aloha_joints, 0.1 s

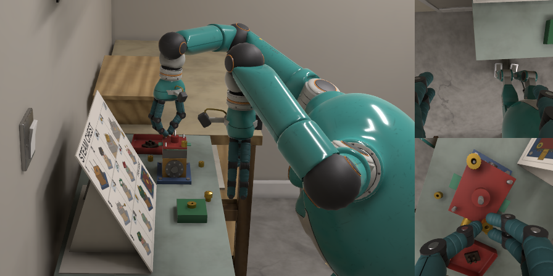R joints 134 74 -83 104 110 -93 25, 501 -186 121, 4 0 -100, 81 58 3, 5, tips 0 -10 146, 12 11 146, -12 12 147. L joints 143 106 -67 125 -48 113 -30, 316 310 220, 0 -1 -100, 0 -100 1, 126, tips 0 75 145, 12 -74 147, -12 -74 147. Torso joints 352. Camera 350 1574 792, 2 -93 -36, -100 -4 4
[2.489, 1.850, -1.172, 2.181, -0.844, 1.980, -0.518, 1.00, 0.000, 0.075, 0.145, 0.012, -0.074, 0.147, -0.012, -0.074, 0.147, 2.341, 1.285, -1.449, 1.824, 1.919, -1.620, 0.433, 0.04, 0.000, -0.010, 0.146, 0.012, 0.011, 0.146, -0.012, 0.012, 0.147, 0.352]

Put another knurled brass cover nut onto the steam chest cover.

[2.487, 1.851, -1.174, 2.183, -0.846, 1.978, -0.519, 1.00, 0.000, 0.075, 0.145, 0.012, -0.074, 0.147, -0.012, -0.074, 0.147, 2.378, 1.276, -1.504, 1.823, 1.933, -1.602, 0.912, 0.00, 0.000, -0.003, 0.142, 0.012, 0.008, 0.145, -0.012, 0.003, 0.143, 0.352]
